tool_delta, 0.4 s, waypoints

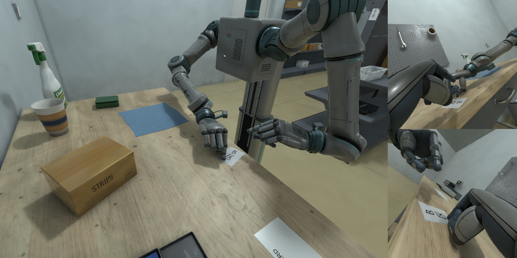R 97 377 456, 17 77 -61, 18 -64 -75, 0, tips 22 45 80, 18 51 120, 6 36 87, -9 31 78, -19 32 71. L 202 329 494, -71 61 35, 66 75 3, 0, tips 22 -49 118, 21 -78 124, 6 -36 86, -9 -31 78, -20 -32 71. Camera 383, 2 52 85, 100 -3 0

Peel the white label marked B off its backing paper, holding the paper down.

R500499502500500500500t500500500i499498499m500500501r500500500l500500500 L503504500501501497500t500500500i500500500r500500500l500500501
